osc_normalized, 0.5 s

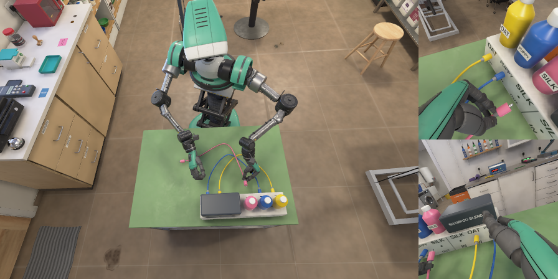R 643 220 114, -1 81 -59, 100 4 4, 0, tips 64 95 79, 23 80 105, 4 84 111, -13 79 106, -31 68 92. L 594 423 61, 63 -23 -75, 19 -89 43, 2, tips 15 -35 126, 24 -52 126, 6 -50 126, -10 -43 56, -22 -42 51. Base. Camera 911 401 1120, -39 -22 -89, -38 92 -6

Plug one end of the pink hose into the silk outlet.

[0.000, 0.000, 0.000, 0.000, 0.000, 0.000, 1.00, 0.000, 0.000, 0.000, 0.000, 0.000, 0.000, 0.000, 0.000, 0.000, 0.000, 0.000, 0.000, 0.000, 0.000, 0.000, 0.046, 0.031, -0.032, -0.124, 0.278, 0.000, 1.00, 0.000, 0.000, 0.000, 0.000, 0.000, 0.000, 0.000, 0.000, 0.000, 0.000, 0.000, 0.000, 0.000, 0.000, 0.000, 0.000, 0.000, 0.000]
